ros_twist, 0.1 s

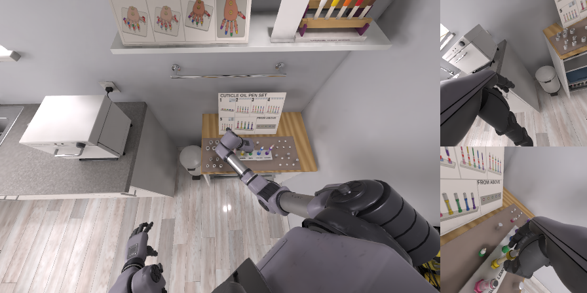R 387 -375 124, 0 0 -100, -46 -89 0, 26, tips 15 26 124, 22 67 125, 5 66 125, -12 42 62, -27 38 58. L 301 260 230, 0 0 -100, -97 26 0, 96, tips 15 12 123, 26 -105 124, 5 -106 125, -16 -106 122, -40 -102 103. Base. Camera 206 -37 960, 31 -25 -92, -63 -78 0

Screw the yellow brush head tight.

right_twist: {linear: {x: 0.000, y: 0.004, z: -0.002}, angular: {x: 0.01, y: 0.01, z: 2.18}}
right_gripper: {position: 0.024}
right_thumb: {thumb_x: 0.000, thumb_y: 0.000, thumb_z: 0.000}
right_index: {index_x: 0.000, index_y: 0.000, index_z: 0.000}
right_middle: {middle_x: 0.000, middle_y: 0.000, middle_z: 0.000}
right_ring: {ring_x: 0.000, ring_y: 0.000, ring_z: 0.000}
right_little: {little_x: 0.000, little_y: 0.000, little_z: 0.000}
left_twist: {linear: {x: 0.000, y: 0.000, z: 0.000}, angular: {x: 0.00, y: 0.00, z: 0.00}}
left_gripper: {position: 0.096}
left_thumb: {thumb_x: 0.000, thumb_y: 0.000, thumb_z: 0.000}
left_index: {index_x: 0.000, index_y: 0.000, index_z: 0.000}
left_middle: {middle_x: 0.000, middle_y: 0.000, middle_z: 0.000}
left_ring: {ring_x: 0.000, ring_y: 0.000, ring_z: 0.000}
left_little: {little_x: 0.000, little_y: 0.000, little_z: 0.000}
cmd_vel: {linear: {x: 0.000, y: 0.000}, angular: {z: 0.00}}
